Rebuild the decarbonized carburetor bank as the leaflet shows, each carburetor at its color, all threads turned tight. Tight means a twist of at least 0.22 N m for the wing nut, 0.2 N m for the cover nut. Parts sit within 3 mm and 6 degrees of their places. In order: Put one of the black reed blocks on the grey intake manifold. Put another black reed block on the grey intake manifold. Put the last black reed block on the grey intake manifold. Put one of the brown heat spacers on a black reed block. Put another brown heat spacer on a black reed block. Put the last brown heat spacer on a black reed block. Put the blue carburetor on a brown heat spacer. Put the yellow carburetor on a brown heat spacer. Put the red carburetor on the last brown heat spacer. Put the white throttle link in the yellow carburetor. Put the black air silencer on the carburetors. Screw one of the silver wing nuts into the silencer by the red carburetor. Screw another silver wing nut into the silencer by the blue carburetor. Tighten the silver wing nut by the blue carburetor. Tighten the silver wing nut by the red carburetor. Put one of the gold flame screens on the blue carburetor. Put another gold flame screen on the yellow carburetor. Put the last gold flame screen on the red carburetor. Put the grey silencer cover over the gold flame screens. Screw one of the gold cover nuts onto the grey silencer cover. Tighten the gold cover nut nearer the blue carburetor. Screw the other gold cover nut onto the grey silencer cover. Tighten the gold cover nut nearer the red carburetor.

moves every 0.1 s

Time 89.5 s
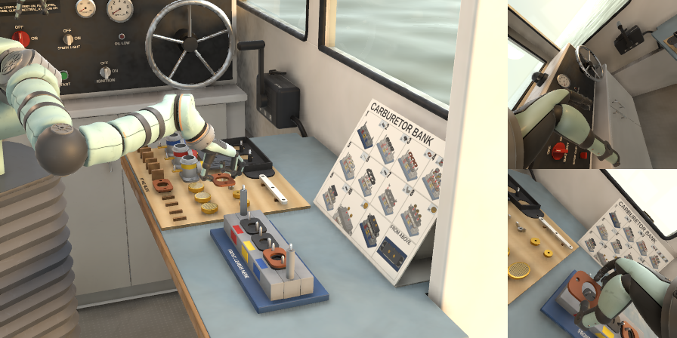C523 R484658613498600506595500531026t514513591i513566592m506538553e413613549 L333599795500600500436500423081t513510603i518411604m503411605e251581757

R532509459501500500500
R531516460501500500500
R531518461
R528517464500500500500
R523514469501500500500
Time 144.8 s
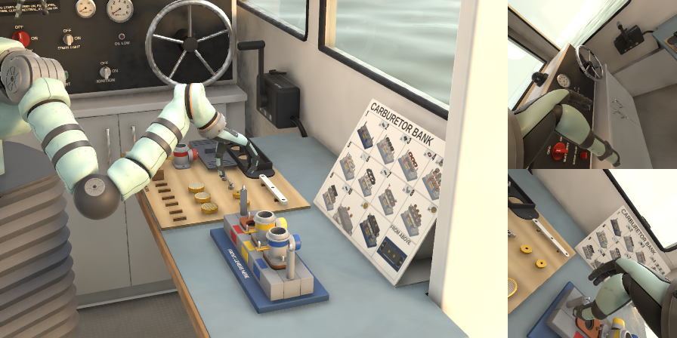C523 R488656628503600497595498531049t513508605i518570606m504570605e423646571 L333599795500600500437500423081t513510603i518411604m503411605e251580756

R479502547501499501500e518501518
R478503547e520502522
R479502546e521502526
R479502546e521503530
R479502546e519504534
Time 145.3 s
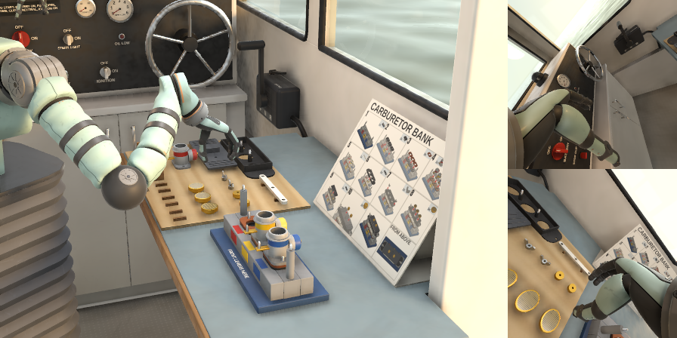C523 R477658655502600498595498531049t513508605i518570606m504570605e434647584 L333599795500600500437500423081t513510603i518411604m503411605e251580756

R479503546502500501500e516507539
R479503547e513508542
R479504547501499501500e510509545
R479504546e505510547
R479506545
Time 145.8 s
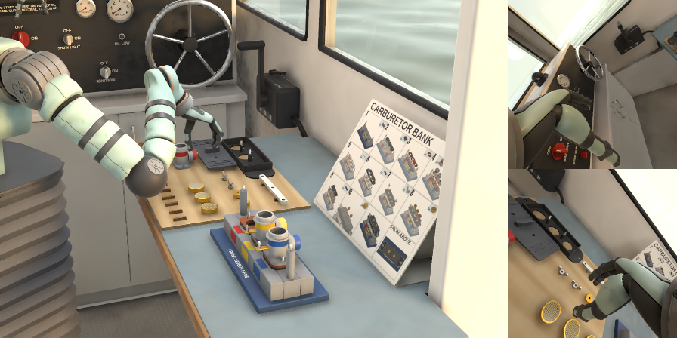C523 R466661681501600498595499531049t513508605i518570606m504570605e441651608 L333599795500600500437500423081t513510603i518411604m503411605e251580756

R479506545
R479507545
R479507545501499501500
R480507544
R481507543
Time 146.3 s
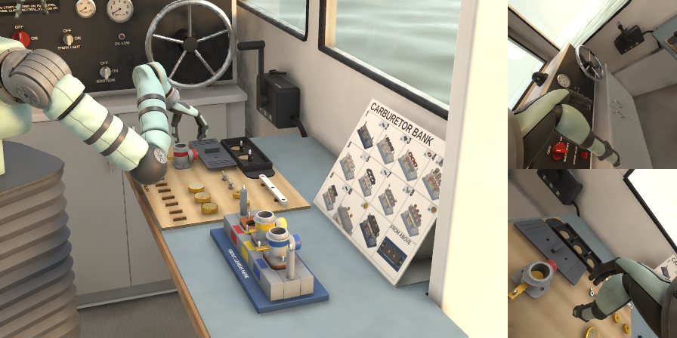C523 R455666707501600499595500532049t513508605i518570606m504570605e438655633 L333599795500600500437500423081t513510603i518411604m503411605e251580756

R483506537
R486506530
R490507521e499494515
R494507512
R498504505
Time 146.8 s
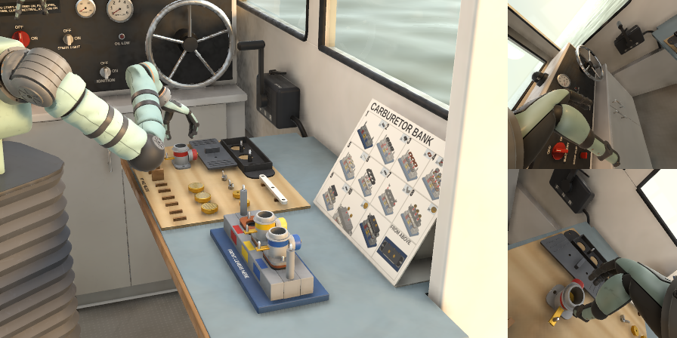C523 R448670723501600499595500532049t513508605i518570606m504570605e435653646 L333599796500600500437500423081t513510603i518411604m503411605e251580756

hold
hold
R500498498501500500500
hold
hold
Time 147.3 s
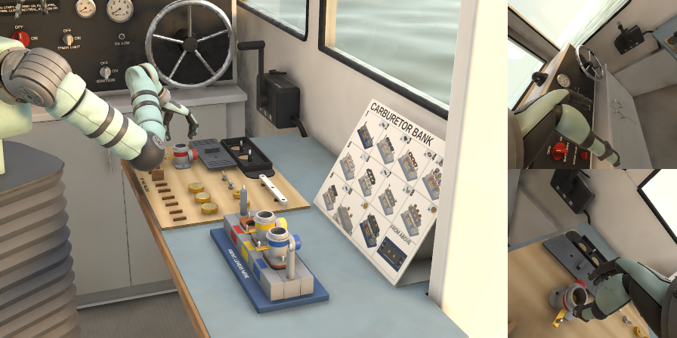C523 R448671724501600500595500532049t513508605i518570606m504570605e435653646 L333599796500600500437500423081t513510603i518411604m503411605e251580756

hold
hold
R501499498
R501500497
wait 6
R501505499500501501500
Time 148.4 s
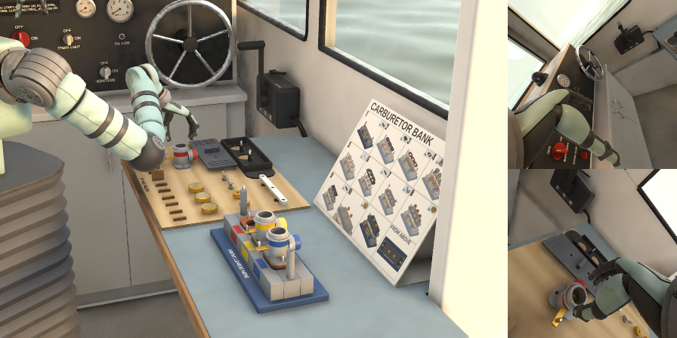C523 R448671723501600500595500532049t513508605i518570606m504570605e435653646 L333599796500600500437500423081t513510603i518411604m503411605e251580756

R501512500
R501513499
R500511498501500500500
R500506499
hold
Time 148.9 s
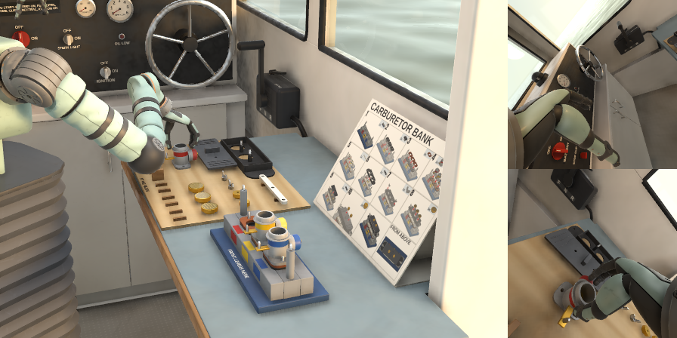C523 R448677724500600500595500531049t513508605i518570606m504570605e435653644 L333599796500600500437500423081t513510603i518411604m503411605e251580756

hold
Rt500502500i500498500m500497500
R500498498t500505500i500496500m500495500
Ri500496500m500495500
Rt500504500i500495500m500495500
Rt500504500i500495500m500495500
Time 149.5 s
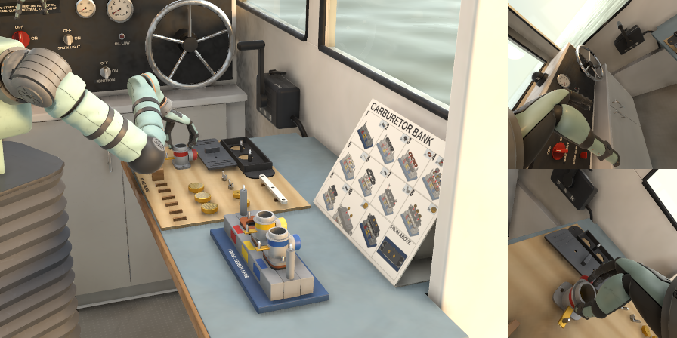C523 R448677724500600500595500531040t513513605i518566606m504565605e435653644 L333599796500600500437500423081t513510603i518411604m503411605e251580756

Rt500504500i500494500m500495500
Rt500504500i500494500m500495500
Rt500499500i500494500m500500499
Rt500505499i499497499m500498499
Rt501511498i499495499m500497499
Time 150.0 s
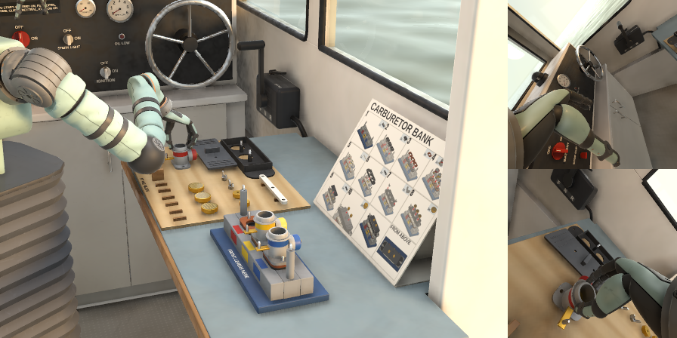C523 R448677724500600500595500531035t513513605i518560606m504561605e435653644 L333599796500600500437500423081t513510603i518411604m503411605e251580756

Rt501514497i499495498m500496499
Rt501512498
Ri500493498m500494498
Rm500494499
Ri500493499
R500498498
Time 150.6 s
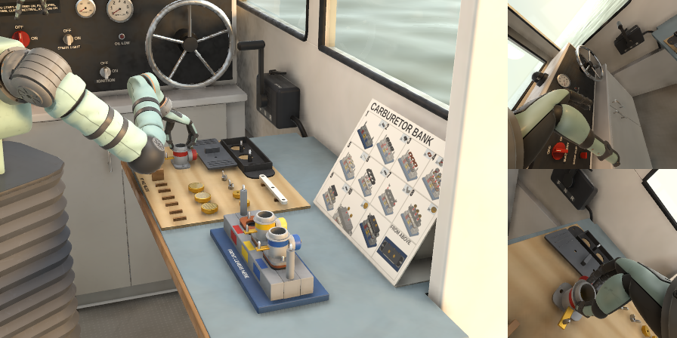C523 R448677724500600500595500531034t513515604i518560605m503562605e435653644 L333599796500600500437500423081t513510603i518411604m503411605e251580756

R502492495
R504486490
R509484479
R514483467e509501476
R517482459t500513498i499492498e512499468
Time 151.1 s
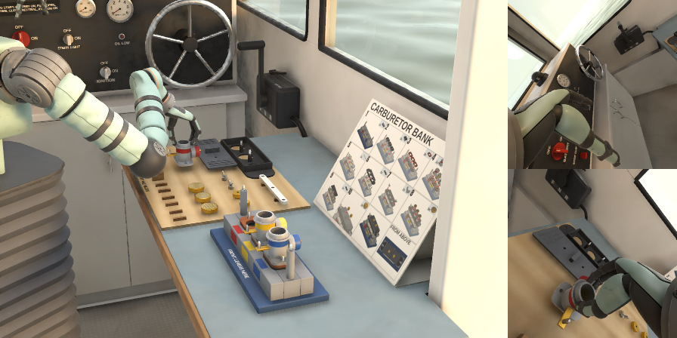C523 R452671715500600501595500531033t513515604i518560605m503561605e437654637 L333599796500600500436500423081t513510603i518411604m503411605e251580756

R519482455t500514497i499491498m501495498e511498464
R520483454t500516497i500490498m501494498e509496462
R520483454i500490498e509494461
R520482454e508491460
R520482454
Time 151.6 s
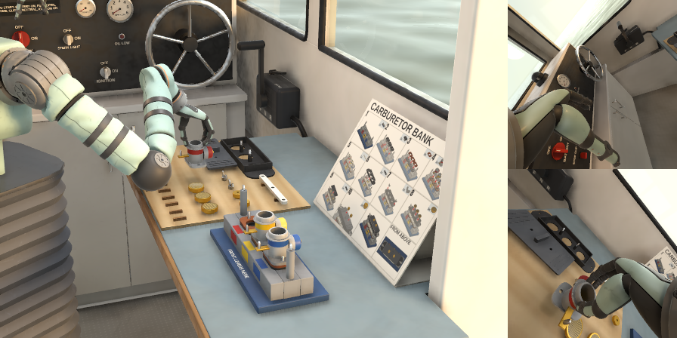C523 R462662690500600501595500532032t512515604i518560605m504561605e442652615 L333599795500600500437500423081t513510603i518411604m503411605e251580756

R520482454
R520483454
R520483454
R520483455e494488462
R519482455e490491466
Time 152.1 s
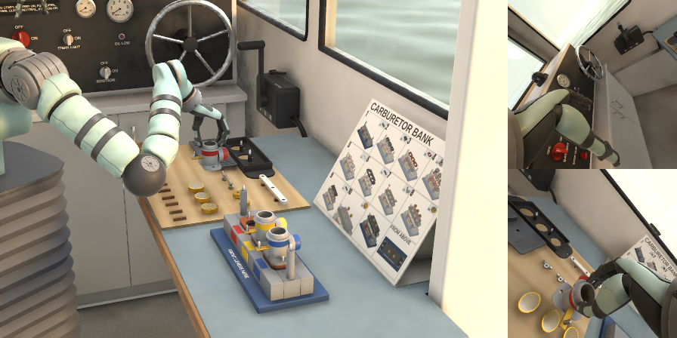C523 R473653665499600501595500532032t512515604i518560605m504561605e441644592 L333599795500600500436500423081t513510603i518411604m503411605e251580756

R519482455e488493469
R519483455e487494473
R519483454t502516497m500494498e487496476
R520482454e488497480
R520483455e490497484
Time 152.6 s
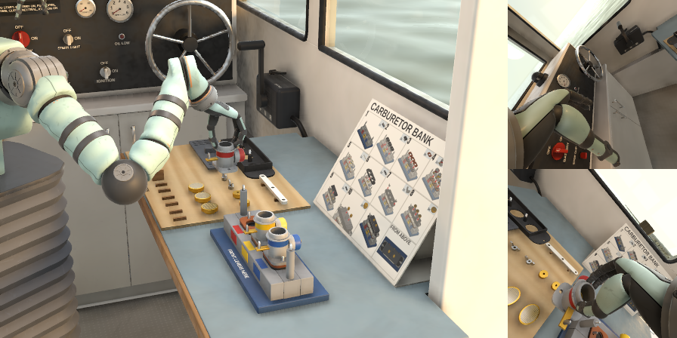C523 R484644640499600501595500532032t512515604i518560605m504560605e434642577 L333599795500600500437500423081t513510603i518411604m503411605e251580756

R519483455e491497487
R519484454e492498490
R520489454e493501493
R520497455e493506497
R516513461e489516504
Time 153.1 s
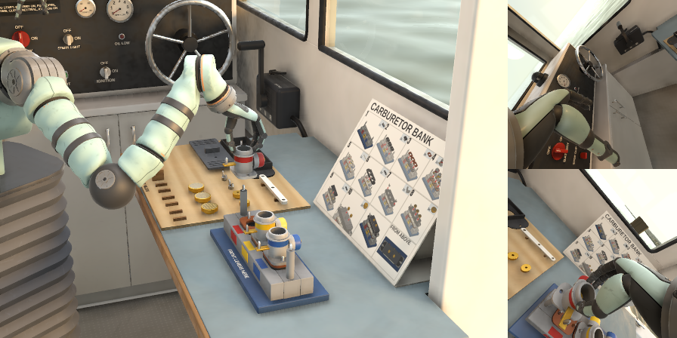C523 R495638615500600501595500532032t512515604i518560605m504560605e429642572 L333599795500600500436500423081t513510603i518411604m503411605e251581756

R512528469
R508534480
R504532490
R501526497
R499518500e492514510
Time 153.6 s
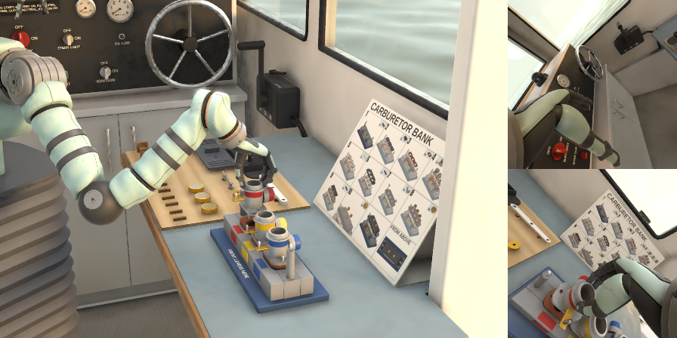C523 R499655605499600501595500531032t512515604i518560605m504560605e422653577 L333599795500600500437500423081t513510603i518411604m503411605e251580756

R498508500
R499501500
hold
hold
hold
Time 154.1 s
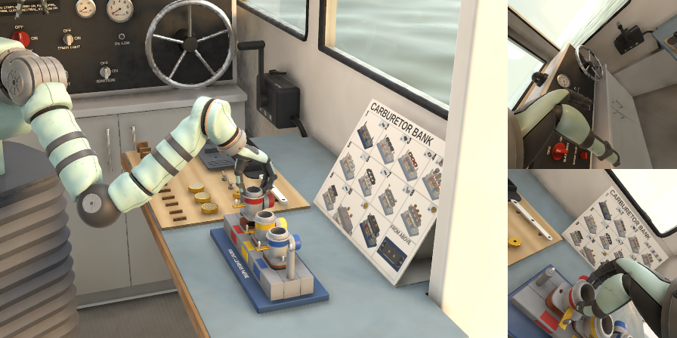C523 R499657605500600500595500531032t512515604i518560605m504560605e421655579 L333599795500600500437500423081t513510603i518411604m503411605e251580756

Rt503516497
hold
R498497500
hold
R498498500
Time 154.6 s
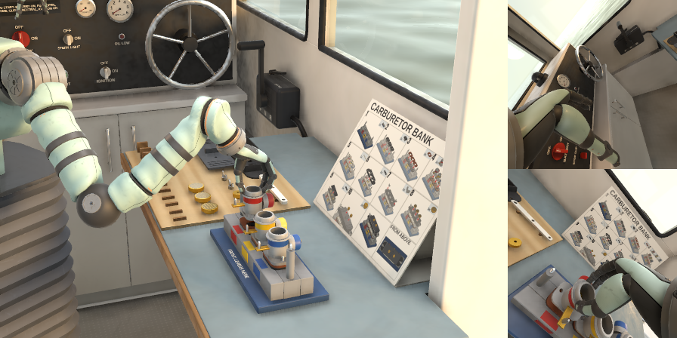C523 R499657605500600500595500531032t514515604i518560605m504560605e421655579 L333599795500600500437500423081t513510603i518411604m503411605e251580756

hold
hold
Rt500516497
hold
hold
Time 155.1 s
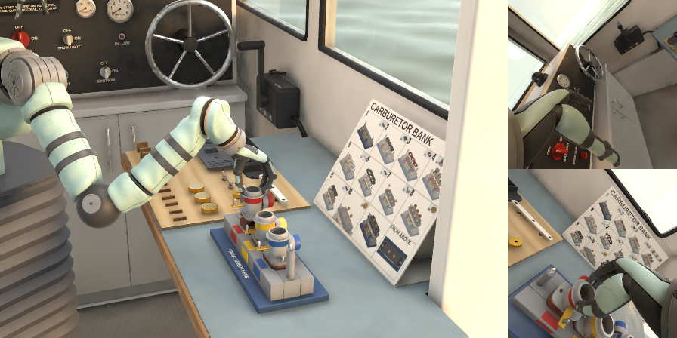C523 R499657606499600500595500531032t514515604i518560605m504560605e421655579 L333599795500600500437500423081t513510603i518411604m503411605e251580756

R499498499499500498500
R500500499498500497500
R500502499
R499503500
R499505500
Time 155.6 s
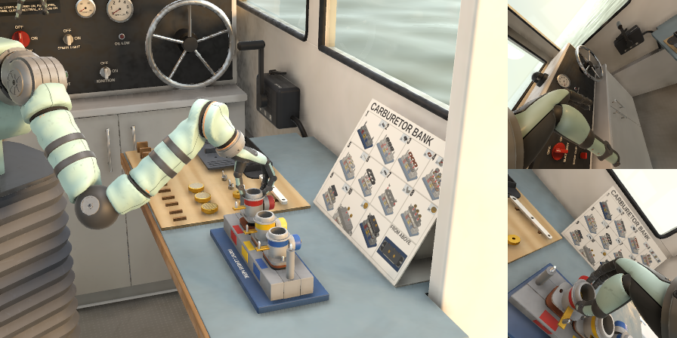C523 R499659605502600499595499531032t513515604i518560605m504560605e419656580 L333599795500600500437500423081t513510603i518411604m503411605e251580756

R499506499
R499507499
R499507499
R499503500
hold
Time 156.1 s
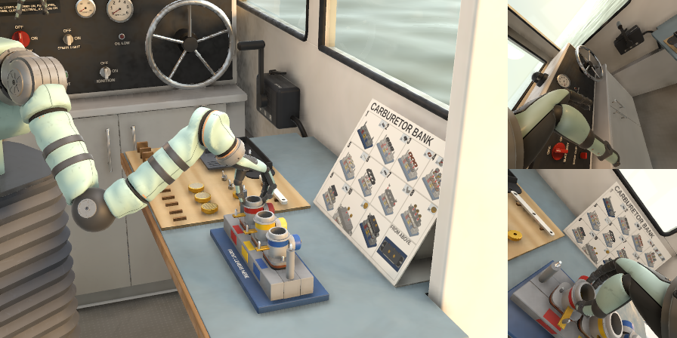C523 R499663605502600499595499531032t513515604i518560605m504560605e417658581 L333599795500600500437500423081t513510603i518411604m503411605e251580756

hold
R499498499t500512498i499493498m500495498
Rt500504500i500498500m500498500
Rt500499500i500501500m500501500
Rt500499500i500501500m500502500
Rt500499500i500502500m500502500
Rt500498500i500502500m500502500
Rt500495500i500507500m500506500
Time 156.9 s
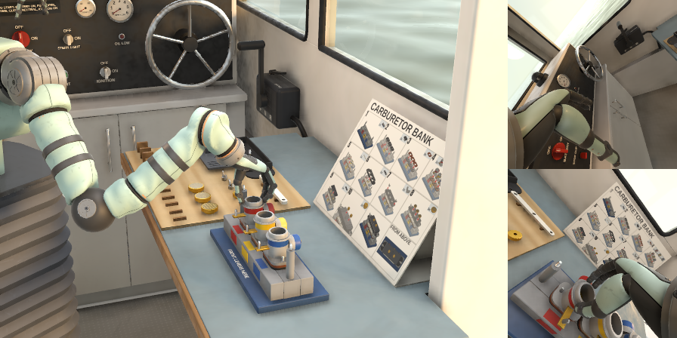C523 R499663605502600499595499531037t513512605i518563606m503563605e417658581 L333599795500600500437500423081t513510603i518411604m503411605e251580756

Rt500495500i500507500m500507500
Rt500497500
hold
hold
Rt500501500
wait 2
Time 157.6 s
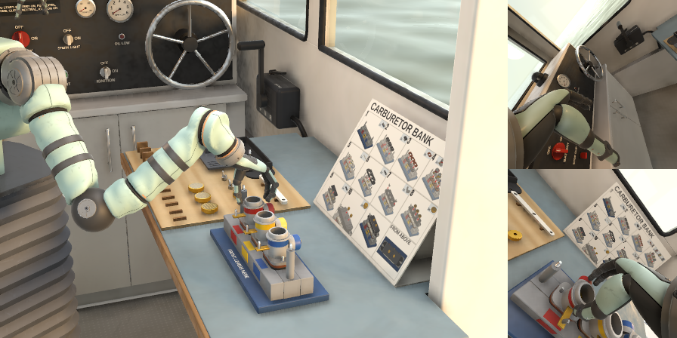C523 R499663605502600499595499531048t513509605i518569606m503570605e417658581 L333599795500600500437500423081t513510603i518411604m503411605e251580756

R499486501t500505500i499495500m500495500
R501475505
R505475521501500501500t500505500i500495500m500495500e521489505
R509481537t500504500i500495500m500495500e526492515
R511494546t499504500m500496500e523496522
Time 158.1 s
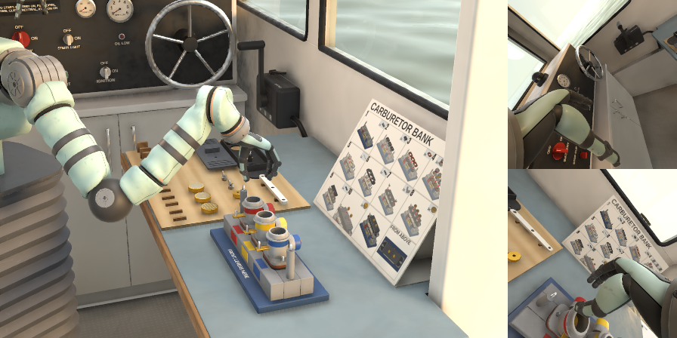C523 R502654617501600499595499531035t513515605i518563606m503563605e426654583 L333599795500600500437500423081t513510603i518411604m503411605e251580756

R512507549t500501500i500498500m500499500e518502527
R512515548t500505499i500496499m500498499e512506529
R511522545t500502500i500499500m500499500
R510525544501500500500t500505499i500497499m500498499
R510526544t499500500i500501500m500500501
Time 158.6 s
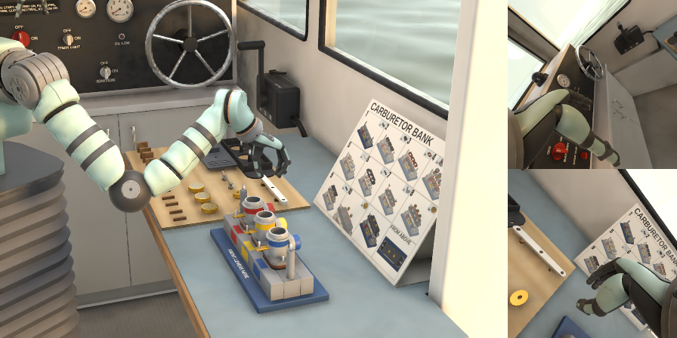C523 R509665643500600499595500531027t513520604i518559605m503560605e433656598 L333599795500600500437500423081t513510603i518411604m503411605e251580756

R510526544t500499500
R510526542
R508523537501500500500
R507519530
R505516521
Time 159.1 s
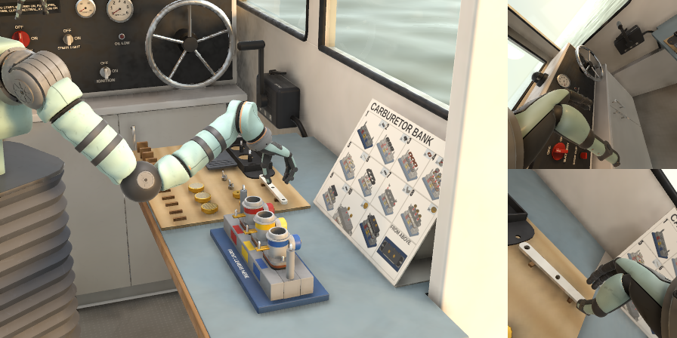C523 R515678664500600499595501531030t513518604i518560605m503561606e437657613 L333599796500600500437500423081t513510603i518411604m503411605e251580756

R502514513
R500508505
hold
hold
hold
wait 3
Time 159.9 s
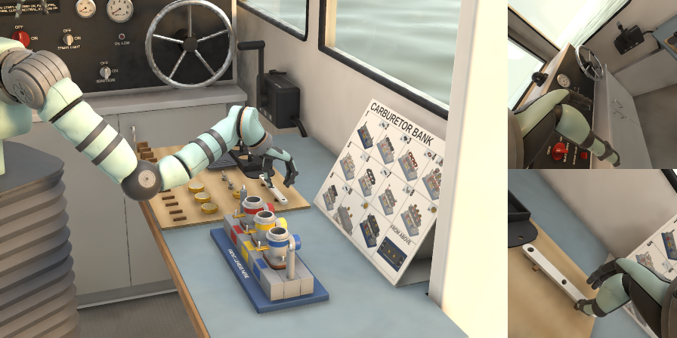C523 R515681666500600500595500531030t513518604i518560605m503561606e437657615 L333599795500600500437500423081t513510603i518411604m503411605e251580756

R502506500
R504513500
R502514499
R500511499
R500506499
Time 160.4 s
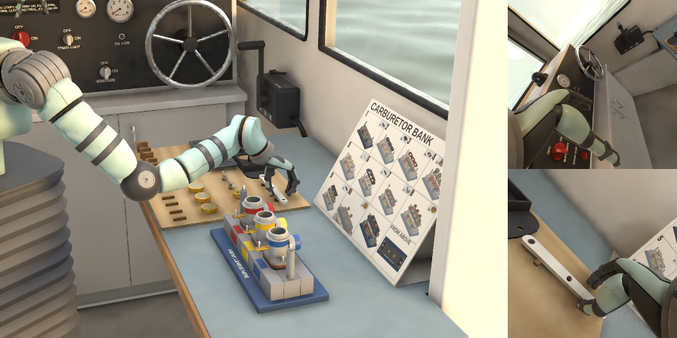C523 R516688666500600500595500531030t513518604i518560605m503561606e436658615 L333599795500600500437500423081t513510603i518411604m503411605e251580756

hold
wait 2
Rt500504500i500496500m500494499
hold
Rt500504500i500496500m500494499
Rt500504500i500496500m500495500
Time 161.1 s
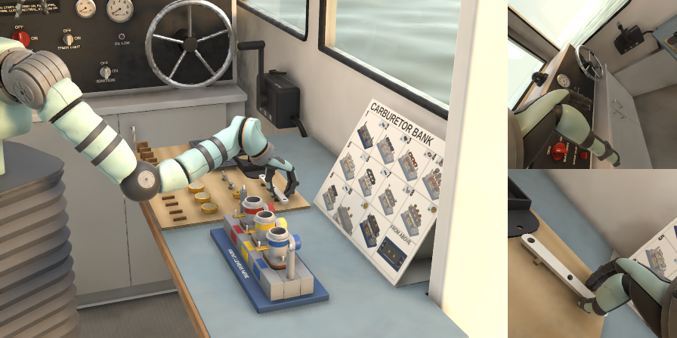C523 R516688666500600500595500531022t513522604i518557605m503555605e436658615 L333599795500600500437500423081t513510603i518411604m503411605e251580756

Rt500504500i500496500m500496500
Ri500496500m500496500
Rt500504500i500495500m500495500
Rt500499500i500495500m500501500
Ri500495500m500501500
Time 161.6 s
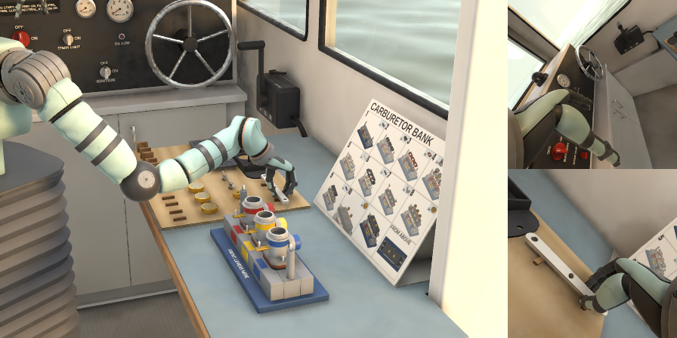C523 R516688666500600500595500531014t513524605i518551605m503551606e436658615 L333599795500600500437500423081t513510603i518411604m503411605e251580756

Rt500504499i500499499m500498499
Rt500510498i500498499m500496499
Rt501513497i500496498m500495499
Rt501510497m500496499
Ri500494498
